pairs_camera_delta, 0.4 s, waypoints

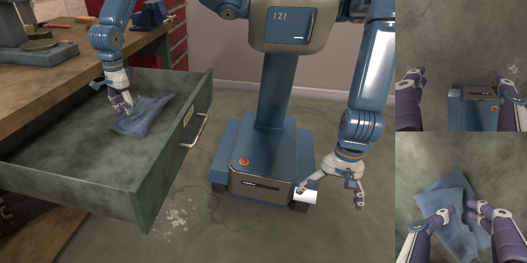R -245 -71 799, 5 81 58, -72 -37 58, 21, tips 0 -19 145, 12 18 146, -12 19 146. L 367 181 661, 1 83 55, -95 -16 25, 126, tips 0 75 145, 12 -74 147, -12 -74 147. Camera 1085, -3 -81 -59

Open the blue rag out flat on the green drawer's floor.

R: position x=-4 y=+18 z=+10 rotation rx=-0.5 ry=+0.0 rz=-0.3 grip=+4 thumb thumb_x=+0 thumb_y=-2 thumb_z=+1 index index_x=+0 index_y=+2 index_z=+0 middle middle_x=+0 middle_y=+2 middle_z=+0 | L: position x=+0 y=+0 z=+0 rotation rx=+0.0 ry=+0.0 rz=-0.1
